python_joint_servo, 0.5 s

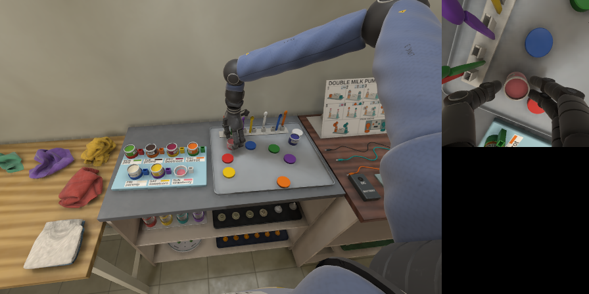R joints 105 37 -126 99 -62 7 -42, 784 -259 49, 0 0 -100, -97 -23 0, 53, tips 0 -39 177, 15 37 178, -15 37 178. Torso joints 764. Base. Head -15 46. Camera 136 -27 721, 67 -18 -72, -26 -97 0
arm.servo_j([1.825, 0.641, -2.195, 1.734, -1.075, 0.117, -0.738])
arm.gripper.move(0.053)
arm.move_thumb(0.000, -0.039, 0.177)
arm.move_index(0.015, 0.037, 0.178)
arm.move_middle(-0.015, 0.037, 0.178)
torso.move(0.764)
base.move(0.000, 0.000, 0.000)
head.move(-0.265, 0.803)

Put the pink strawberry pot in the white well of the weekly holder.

arm.servo_j([1.823, 0.641, -2.195, 1.735, -1.073, 0.115, -0.737])
arm.gripper.move(0.041)
arm.move_thumb(0.000, -0.034, 0.177)
arm.move_index(0.015, 0.028, 0.178)
arm.move_middle(-0.015, 0.032, 0.178)
